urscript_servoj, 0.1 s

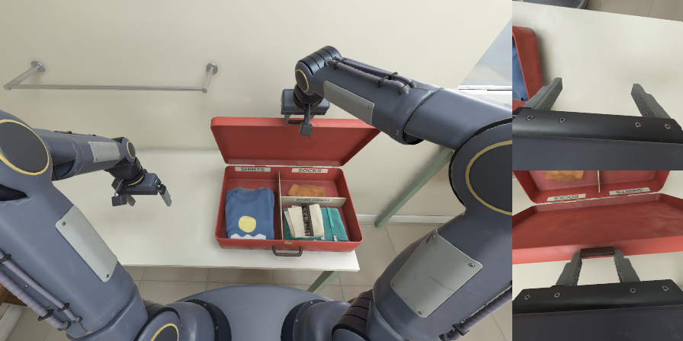R joints -36 22 -16 85 -29 53 31, 567 -119 443, 52 -1 -85, 3 100 0, 50. L joints -14 23 -37 107 -7 48 -16, 412 340 230, 0 0 -100, 1 100 0, 108. Torso joints 592. Base. Head 0 50. Camera 52 1 821, 64 0 -77, 0 -100 0
servoj([-0.6242, 0.3837, -0.2795, 1.4857, -0.5066, 0.9210, 0.5471]) # right
rq_move(140) # right
servoj([-0.2377, 0.4003, -0.6401, 1.8664, -0.1246, 0.8312, -0.2797]) # left
rq_move(4) # left
set_torso([0.592])
set_base([0.000, 0.000, 0.0000])
set_head([-0.0005, 0.8736])

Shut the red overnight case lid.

servoj([-0.6225, 0.3866, -0.2781, 1.4875, -0.5018, 0.9257, 0.5457]) # right
rq_move(156) # right
servoj([-0.2367, 0.4019, -0.6396, 1.8659, -0.1236, 0.8302, -0.2803]) # left
set_head([-0.0027, 0.8723])
